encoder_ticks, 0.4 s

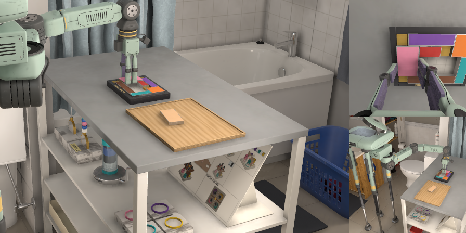R joints -76 98 87 73 83 95 2, 705 382 42, 0 0 -100, 0 -100 0, 48. Torso joints 613. Base. Camera -120 -1435 745, 45 80 -39, 88 -48 4
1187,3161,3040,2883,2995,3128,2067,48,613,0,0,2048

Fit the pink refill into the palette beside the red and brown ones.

1186,3158,3042,2885,2997,3125,2067,44,613,0,0,2048
